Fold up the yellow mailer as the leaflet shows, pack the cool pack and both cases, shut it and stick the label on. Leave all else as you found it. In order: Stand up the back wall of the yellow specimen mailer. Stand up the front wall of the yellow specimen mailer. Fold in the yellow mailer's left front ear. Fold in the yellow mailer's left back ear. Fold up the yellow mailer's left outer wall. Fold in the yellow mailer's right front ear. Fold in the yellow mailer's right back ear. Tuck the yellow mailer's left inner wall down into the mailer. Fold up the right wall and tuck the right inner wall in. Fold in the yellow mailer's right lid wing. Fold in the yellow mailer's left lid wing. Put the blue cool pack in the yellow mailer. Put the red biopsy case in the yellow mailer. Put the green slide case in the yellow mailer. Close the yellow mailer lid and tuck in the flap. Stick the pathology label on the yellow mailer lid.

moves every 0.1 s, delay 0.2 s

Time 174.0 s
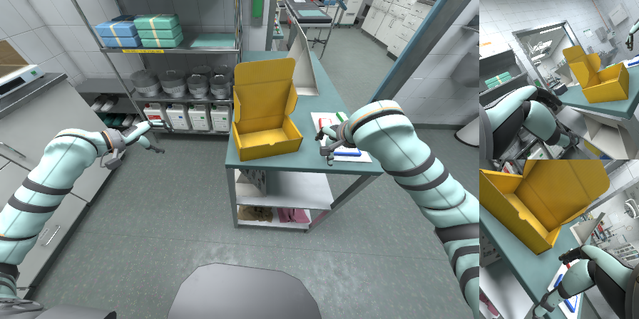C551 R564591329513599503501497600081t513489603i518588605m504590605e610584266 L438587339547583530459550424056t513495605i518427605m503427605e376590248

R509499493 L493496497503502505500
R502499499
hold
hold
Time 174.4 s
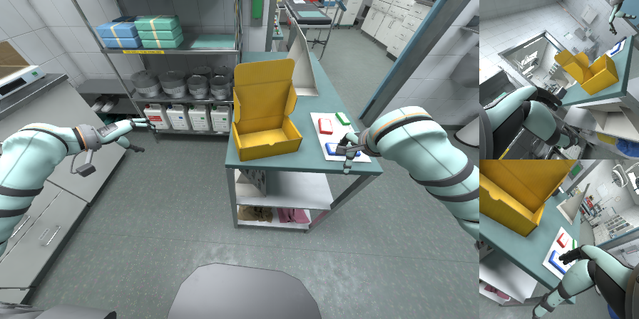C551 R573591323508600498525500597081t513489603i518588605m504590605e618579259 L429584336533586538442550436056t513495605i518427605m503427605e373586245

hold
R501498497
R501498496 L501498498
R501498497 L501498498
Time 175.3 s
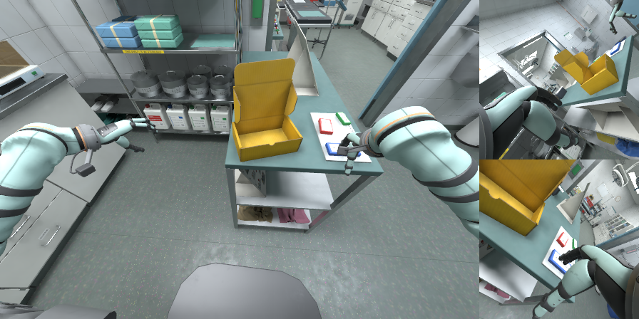C551 R574591322508600498525500597081t513489603i518588605m504590605e618579259 L429584335533587537442550435056t513495605i518427605m503427605e373586244

B508474521
B512463530
B515453537
B517446542
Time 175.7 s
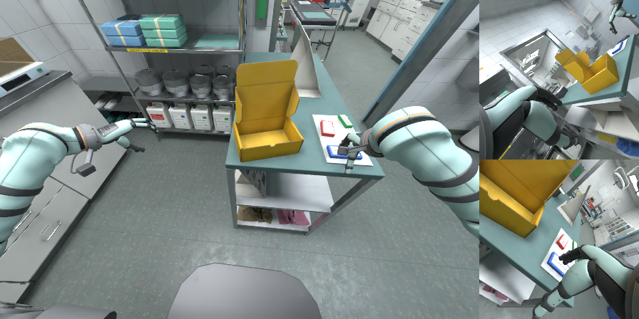C551 R575591322509600498525500597081t513489603i518588605m504590605e621579259 L430584336534586537443551435056t513495605i518427605m503427605e375586245

B519442546
B520441547
B519442546
B517446543
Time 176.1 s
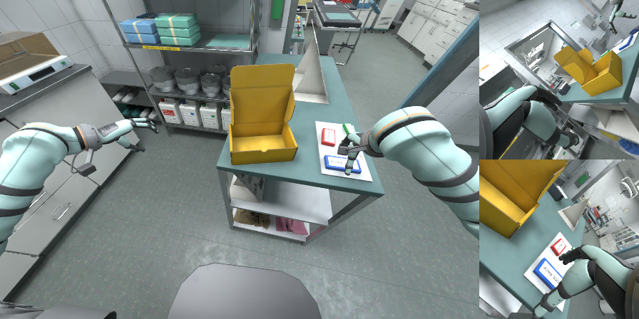C551 R574591322508600498525500597081t513489603i518588605m504590605e618579259 L429583336533587537442550435056t513495605i518427605m503427605e372586245

B515452538
B512462531
B509473522
B505485512
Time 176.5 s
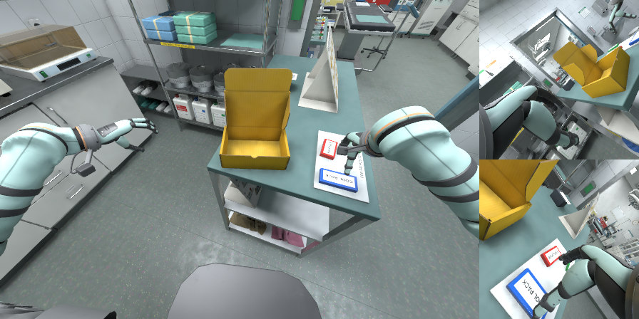C551 R573591322508600498525500597081t513489603i518588605m504590605e617578259 L428583335533587537442550435056t513495605i518427605m503427605e371586244

hold
hold
hold
hold
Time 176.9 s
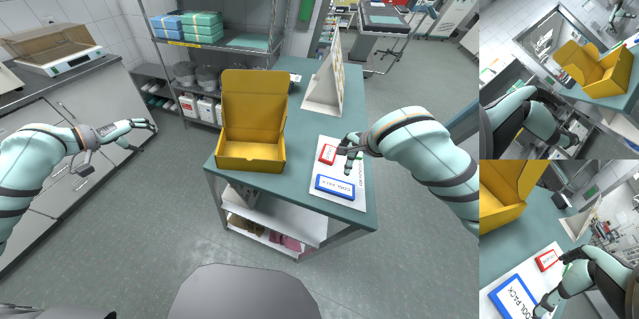C551 R573591321508600498525500597081t513489603i518588605m504590605e617578258 L428583335533587537442550435056t513495605i518427605m503427605e371586243

hold
R505512495500504500500t500504502i500497501m500498500
R506523488500509500500t500506502i500495501m500495500
R505527480500510500500
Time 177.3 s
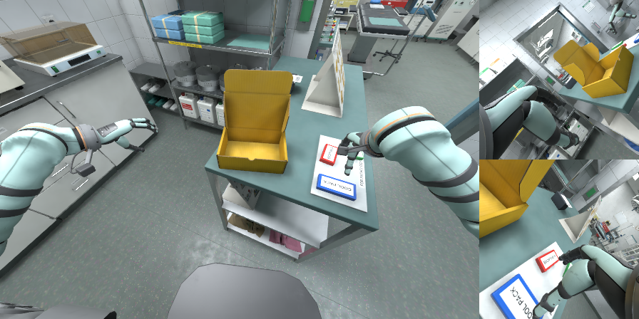C551 R574591322508600498525500597081t513489603i518588605m504590605e618579259 L429584335533587537442550435056t513495605i518427605m503427605e373586244

R503525476500509500500t500502501i500499500m499500500e503513481
R502515483500506500500t500510502i500497500m500497500
Rt499500500i500505499m500498500
Rt500507501i500501500m500497500
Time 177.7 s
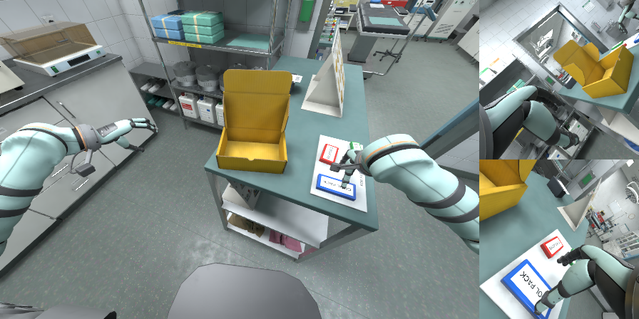C551 R576602314508600497538500593076t513495605i518580607m504586605e620583251 L429584335533587537442550435056t513495605i518427605m503427605e373586244

Rt501524500i500489501m500491500
Rt500497499i500502499m500499500
Rt500509500i500497500m500496500
Rt499484498i500510498m500505500
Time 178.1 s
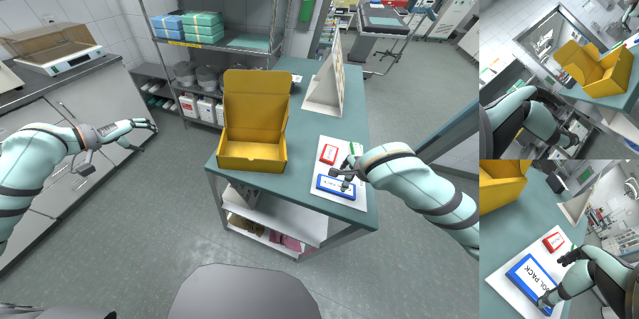C551 R576604313508600496539500592062t513505607i518578607m503582605e620584250 L429584336533587537442550435056t513495605i518427605m503427605e373586244

R500499500t500489498i500506498
hold
hold
hold
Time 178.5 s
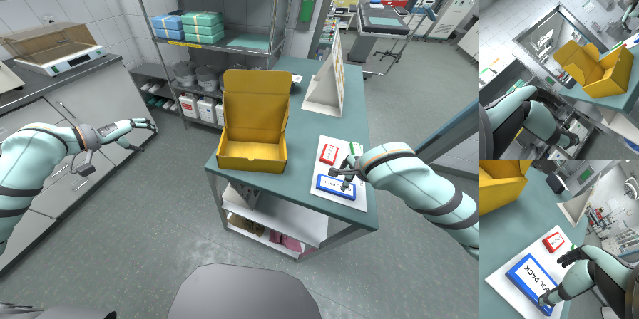C551 R576604313508600496539500592069t512500606i518581606m503582606e620584251 L429584335533587537442550435056t513495605i518427605m503427605e373586244

hold
R501514499
R502528499
R501528499
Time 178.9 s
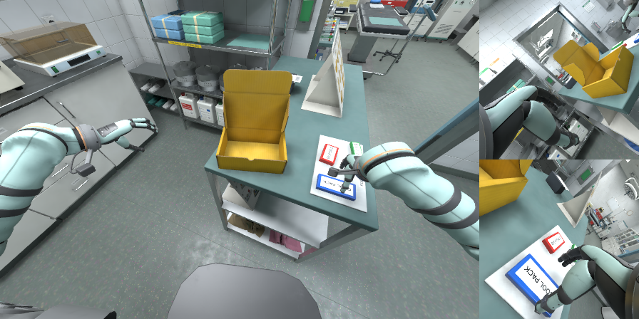C551 R576605314508600497540500592076t513495604i518583605m503584605e620584251 L429584335533587537442550435056t513495605i518427605m503427605e373586244

R500521499
R500511499
hold
hold
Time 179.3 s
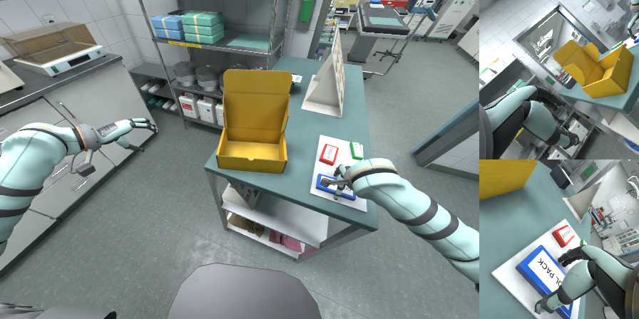C551 R576616314508600496540500592076t513495604i518583605m503584605e618591246 L429584335533587537442550435056t513495605i518427605m503427605e373586244

hold
Rt500506500i500494500m500496500
hold
Ri500494500m500496500
Rt500505500i500494500m500495500
Rt500505500i500494500
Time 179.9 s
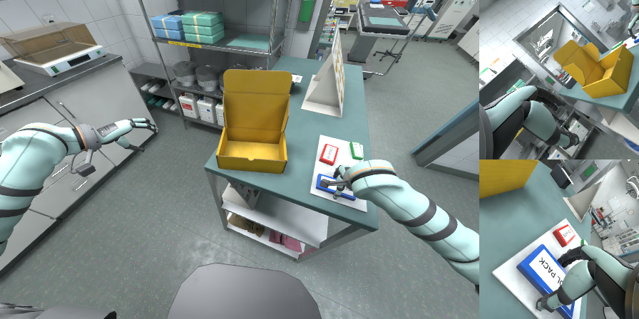C551 R576616314508600496539500592068t513499605i518579605m503581605e618592245 L429584336533587537442550435056t513495605i518427605m503427605e373586244

Rt500505500i500494500m500495500
Rt499500500i500494500m500495500
Rt500499500i500499500m500495500
Rm500495500
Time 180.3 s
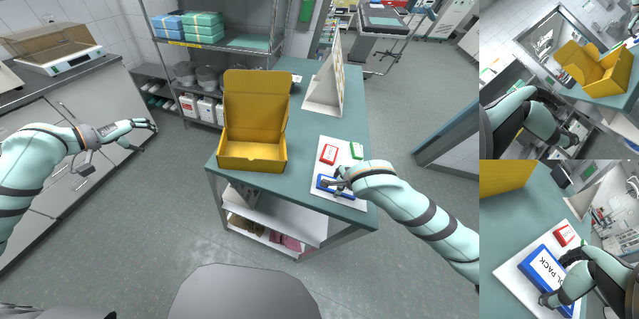C551 R576616314508600496539500592058t513504604i518573605m503576605e618592245 L429584336533587537442550435056t513495605i518427605m503427605e373586244

Rm500495500
Rm500495500
Rt500510500i500494500m500498499
Rt501520499i500488499m500496499
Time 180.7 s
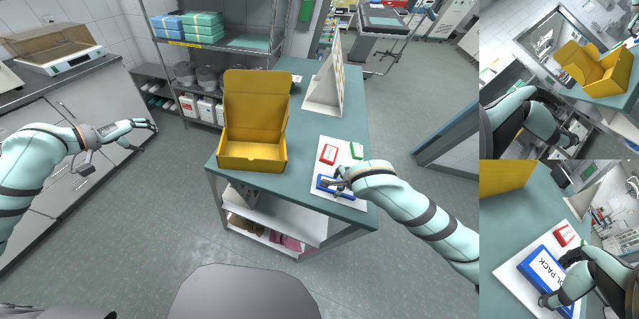C551 R576616314508600496539500592056t513502604i518572605m503571606e618592245 L429584336533587537442550435056t513495605i518427605m503427605e373586244

Rt501528497i500484498m500493498
Rm500491498
Rt501527496i499482497m500489498
hold
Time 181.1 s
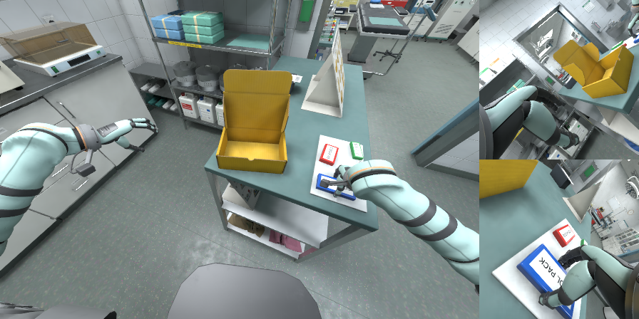C551 R576616314508600497540500592052t513505604i518570605m503571605e617592245 L429584335533587537442550435056t513495605i518427605m503427605e373586244

hold
R499477504
R496455510500499500500
R487446515500497500500
R476446518500493500500
R465456519500486500500e483478542
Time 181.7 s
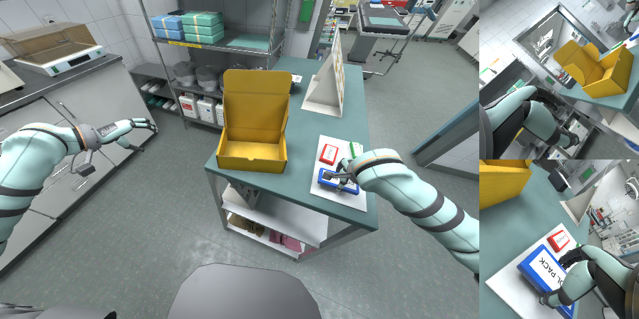C551 R575607316508600497539500592052t513505604i517570605m503570605e618587251 L429583336533587537442550435056t513495605i518427605m503427605e372586244

R457471517500481500500e474496537
R451486512500480500500e469507532
R446498507500481501500e465513528
R443503507501488501500e461510527
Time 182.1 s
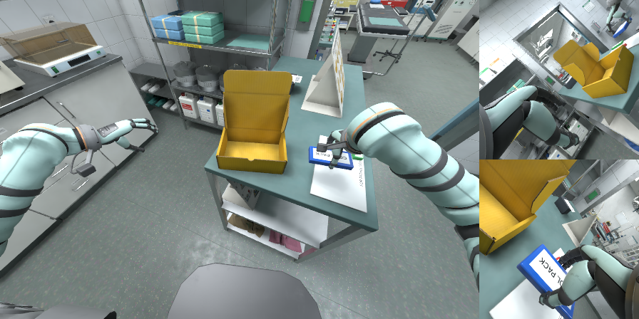C551 R561589324509600498521500598052t513505604i517570605m503570605e611577269 L429584335533587537442550435056t513495605i518427605m503427605e373586244

R441505508501494501500e460497530
R439505509e459489530
R444506509e457493525
R466503505e471499513
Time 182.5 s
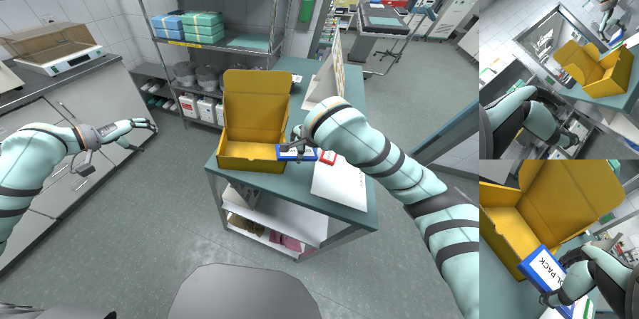C551 R536590328509600499502500600052t513505604i517570605m503570605e595579282 L429584335533587537442550435056t513495605i518427605m503427605e373586244

R489500501
R500499498
R502499498
hold
